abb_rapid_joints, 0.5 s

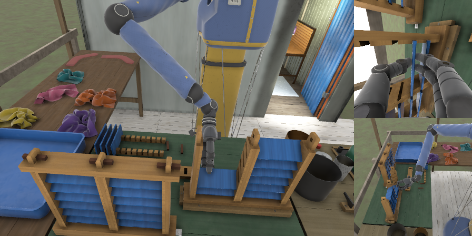R joints 77 40 -122 105 0 -60 -65, 867 -181 949, 82 0 -57, -57 2 -82, 2, tips 0 -12 175, 15 13 178, -15 13 178. Torso joints 927. Base. Camera 1442 -305 1613, -81 -2 -59, -5 100 4
MoveAbsJ [77.2,40.1,-121.8,104.7,-0.4,-59.9,-65.1], vmax, fine, tool0;
g_MoveTo 1.9;
Set_thumb [0.0,-11.6,175.1];
Set_index [15.2,12.6,177.7];
Set_middle [-15.2,13.0,177.5];
Set_torso [927.5];
Set_base [0.0,0.0,0.0];

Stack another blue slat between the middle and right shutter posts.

MoveAbsJ [77.1,40.0,-121.6,104.4,-0.5,-59.6,-65.0], vmax, fine, tool0;
g_MoveTo 6.6;
Set_thumb [0.0,-14.7,175.3];
Set_index [15.2,15.9,177.9];
Set_middle [-15.2,15.8,177.7];
